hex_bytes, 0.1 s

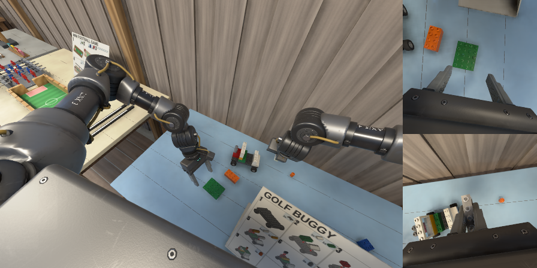R 326 577 370, 24 87 44, 88 0 -47, 15. L 8 638 293, 32 90 -30, -68 0 -73, 74. Base. Camera 718, 0 78 63, 100 0 0

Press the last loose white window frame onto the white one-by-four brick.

7F173580383280079DFFF800800800800800800542800800800
